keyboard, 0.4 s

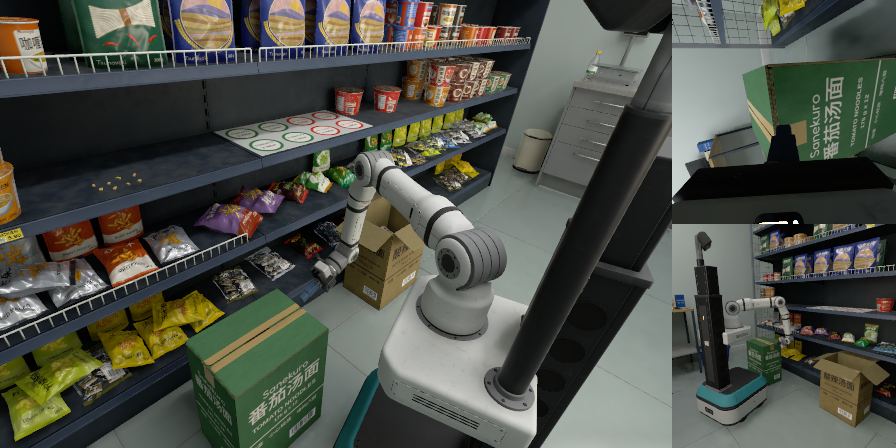R -40 868 937, -62 42 -66, 29 91 31, 0. Base. Camera 1330, 4 52 85, 100 -8 0

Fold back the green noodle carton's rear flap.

> a7 f7 s7
